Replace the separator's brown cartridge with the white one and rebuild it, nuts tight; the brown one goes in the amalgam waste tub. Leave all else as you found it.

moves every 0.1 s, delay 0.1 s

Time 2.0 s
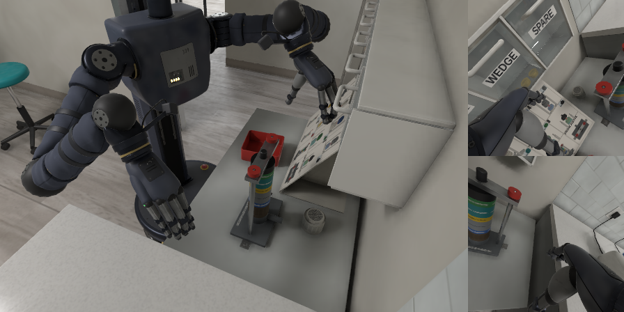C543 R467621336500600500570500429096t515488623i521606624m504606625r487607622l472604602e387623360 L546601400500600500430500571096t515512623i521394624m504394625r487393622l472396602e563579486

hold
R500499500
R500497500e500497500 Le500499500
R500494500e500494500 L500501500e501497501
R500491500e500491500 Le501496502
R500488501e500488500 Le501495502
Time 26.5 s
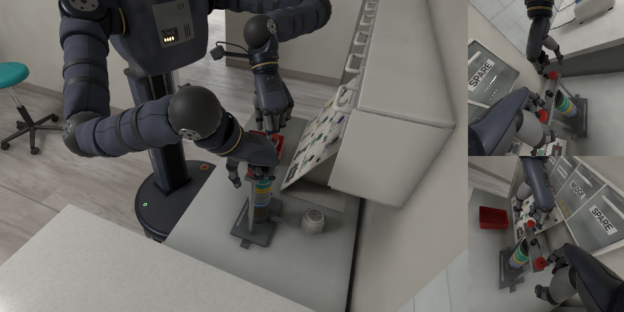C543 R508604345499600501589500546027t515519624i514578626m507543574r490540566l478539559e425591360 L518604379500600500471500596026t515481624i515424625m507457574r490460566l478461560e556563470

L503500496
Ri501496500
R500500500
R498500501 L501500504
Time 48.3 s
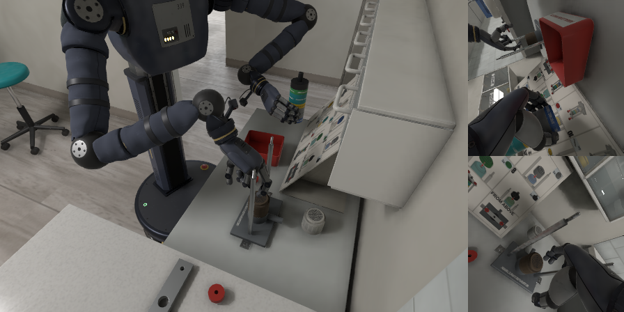C543 R508636365492598482592500461068t515505624i523588625m507588625r490540566l479539559e414615375 L550639451593535485515501599049t516486625i521422625m504422625r488423622l473424609e562583529

R514505495501500499500 L507500511500498499500
R505502498
L500500501
hold
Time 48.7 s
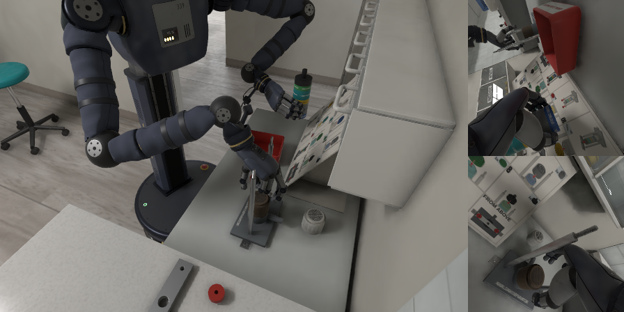C543 R516638364492598483592501461068t515505624i523588625m507588625r490540566l479539559e420615376 L554639456593534488512500599049t515486625i521422625m504422626r488423622l473424609e561581535

hold
R500509500
R500517500
R500520500e495504502
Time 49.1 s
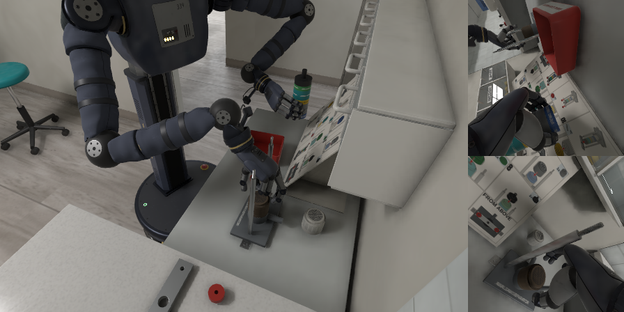C543 R516641363492598483592500461068t515505624i523588625m507588625r490540566l479539559e420615376 L554639456593534489512500599049t515486625i521422625m504422626r488423622l473424609e561581535

R499519500
R499512499
Lt499469493i500515498m500508498
hold
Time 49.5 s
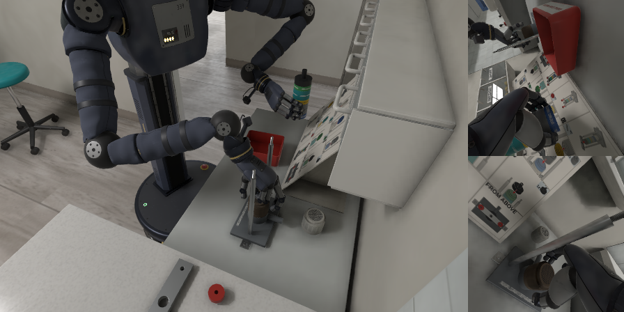C543 R516647363492598483592500461068t515505624i523588625m507588625r490540566l479539559e418617377 L554639456593534489512500599049t515486625i521422625m504422626r488423622l473424609e561581535

Rt500505500i500495500m500496500
Rt500506500m500495500
Ri500495500m500495500
Rt500505500i500495500m500495500
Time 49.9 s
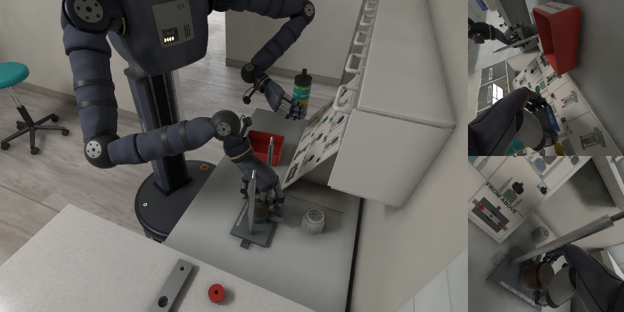C543 R516647363492598483592500461060t515510624i523584625m506584625r490540566l479539559e418617377 L554639456593534489512500599049t515486625i521422626m504422625r488423622l473424609e561581535

Rt500504500i500495500m500495500
Rt500504500i500495500m500495500
Rt500499500i501500500m500495500
Rt500504500i500498500m500498500
Rt501514499i499493500m500494499r500501498l500501498
Rt501525496i499488498m500490497r500500497l501500497
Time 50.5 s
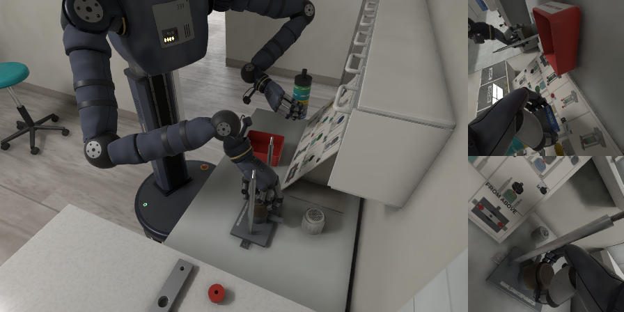C543 R516647363492598483592500461052t515512624i524580625m506579625r490540566l479539559e418617377 L554639456593534489512500599049t515486625i521422626m504422625r488423622l473424609e561581535

R500499501t502527495i499487498m499488497
R500495501t502527494i499485497m499486496r500500497l501501497
R500490500r500500497l501501497
R499485501
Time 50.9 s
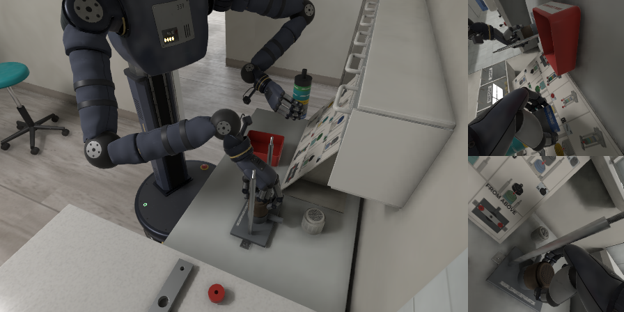C543 R516646363492598483592500461049t515515624i524579625m506578625r490540562l479539556e418617377 L554639456593534489512500599049t515486625i521422626m504422625r488423622l473424609e561581535

R495481503m500487497r500501497l500500498
R486481509500498500500
R476484518500495500500r500501497l500500498
R473491529500492500500
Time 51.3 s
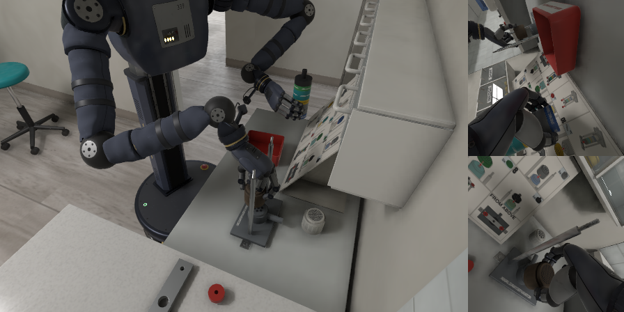C543 R511638366493598482593500463049t515515624i524578625m506578625r490541559l479540553e417616376 L554639456593534489512500599049t515486625i521422626m504422625r488423622l473424609e561581535

R477497538500491500500
R491501545500490501500r500501498l500501499
R506502548500489501500
R515503549500489501500
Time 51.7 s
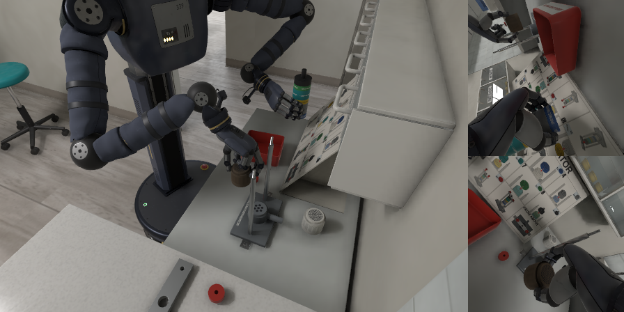C543 R504637384496598481597500477049t515515624i524578625m506578625r490542557l479540552e410618377 L553639456593534489512500599049t515486625i521422626m504422625r488423622l473424609e561581535

R518503548501490500500
R519503547501490500500
R519503546500490500500
R519503546500490500500e527503515
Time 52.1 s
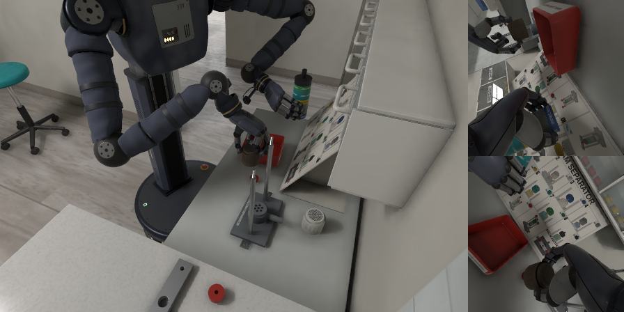C543 R512639405498598481600501493049t515515624i524578625m506578625r490542556l478541551e420622384 L554639456593534489512500599049t515486625i521422626m504422625r488423622l473424609e561581535

R519502545500491500500e527502515 Lt500469493m501508498
R518502541501492500500
R516502536501492499500
R512501528500493499500
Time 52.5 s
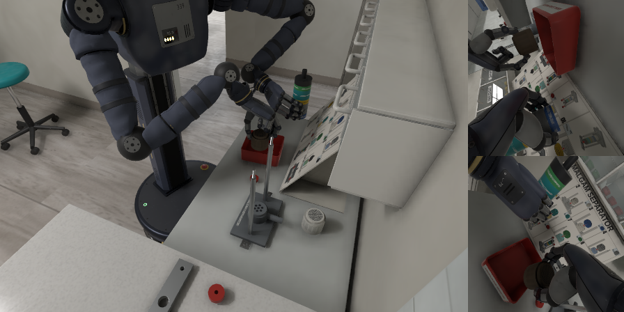C543 R520640424500598481600501506049t515515624i524578625m506578625r490542556l478541551e432623391 L554639456593534489512500599049t516486625i521422626m504422625r488423622l473424609e561581535

R508501520500496500500
R504501510
hold
R499499500
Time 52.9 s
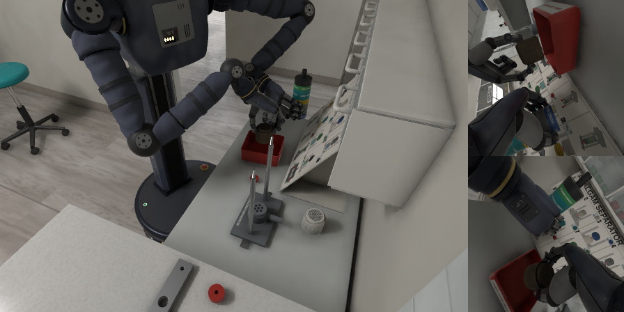C543 R523641432502598481599501512049t515515624i524578625m506578625r490542556l478541551e437624396 L554639456593534489512500599049t516486625i521422626m504422625r488423622l473424609e561581535

hold
hold
hold
R500510500500499500500
R499521500
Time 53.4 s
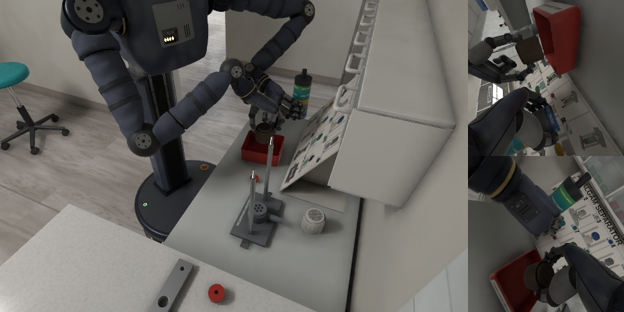C543 R523641432502598481599500512049t515515624i524578625m506578625r490542556l478541551e437624396 L554639456593534489512500599049t516486625i521422626m504422625r488423622l473424609e561581535

R499527500
R499528500
R500523501
R500516501t501520497i499489499m500490498r500501500l500501500
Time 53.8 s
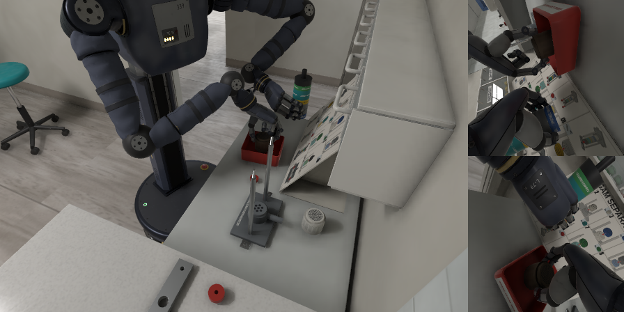C543 R523652432502598481599501512049t515515624i524578625m506578625r490542556l478541551e433626397 L554639456593534489512500599049t516486625i521422626m504422625r488423622l473424609e561581535

R499508500t500507500i499496500m500497500
Rt500499500i500501500m500501500r500499500l500499500
Rt500498500i500502500m500502500r500499500l500499500
Rt500498500i500503500m500503500
